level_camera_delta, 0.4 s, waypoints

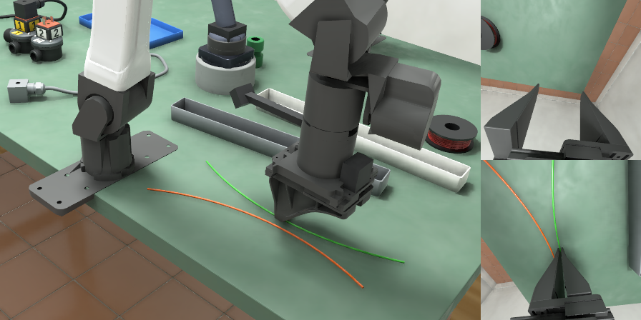R 73 433 551, -1 100 1, 65 0 76, 3. L 495 305 881, 8 100 -1, 63 -4 78, 75. Camera 1264, 3 55 83, 100 -5 0

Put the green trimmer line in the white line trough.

R505491498499500498499 L500500500
